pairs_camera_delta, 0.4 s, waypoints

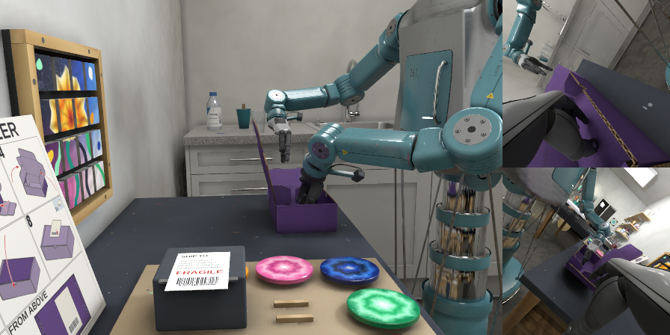R 105 -28 1315, 4 100 -2, 3 -2 -100, 72, tips 16 -13 123, 15 106 124, 6 44 74. L 126 115 1029, -27 94 19, -1 20 -98, 16, tips 13 -27 123, 14 -74 125, 6 -43 72. Base. Camera 322, -2 -98 -18

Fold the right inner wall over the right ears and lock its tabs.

R: position x=+1 y=+15 z=-4 rotation rx=+0.0 ry=+0.0 rz=-0.1 grip=-19 thumb thumb_x=-1 thumb_y=+12 thumb_z=+1 index index_x=+0 index_y=-18 index_z=+2 middle middle_x=+0 middle_y=+0 middle_z=+0 | L: position x=+3 y=+13 z=-2 rotation rx=-0.8 ry=+0.4 rz=-0.9 grip=+7 thumb thumb_x=+2 thumb_y=+7 thumb_z=+2 index index_x=+1 index_y=+1 index_z=+1 middle middle_x=+0 middle_y=+0 middle_z=+0 | base forward=+0 left=+0 turn_left=+0.0
